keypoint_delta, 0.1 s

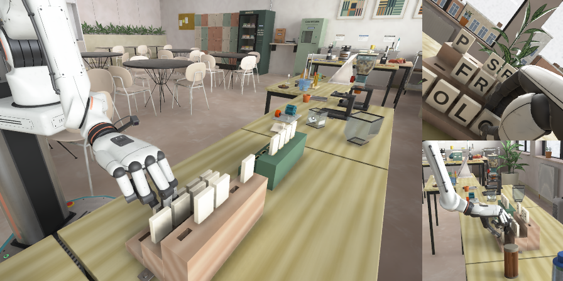R -105 348 393, 35 90 -27, 72 -44 -54, 19, tips 22 45 177, 34 86 178, 9 84 178, -14 57 94, -30 55 84. Base. Camera 418, 1 43 90, 100 -2 0

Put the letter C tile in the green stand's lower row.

R501500500507495494494503504t499504500i500494500m500494500r500500499l500500500
